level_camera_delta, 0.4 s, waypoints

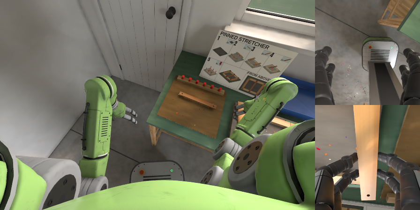R 454 658 288, -1 100 1, -96 -1 27, 29, tips 18 -22 146, 18 23 146, -18 23 146, -18 -22 146. L -180 597 247, 0 100 0, 100 0 5, 126, tips 18 74 147, 18 -74 147, -18 -74 147, -18 74 147. Base. Camera 743, 0 88 48, 100 0 0

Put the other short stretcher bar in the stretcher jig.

R528522494500515499485t500521491i500471488m500472488r500527489 L500500500 B500500500
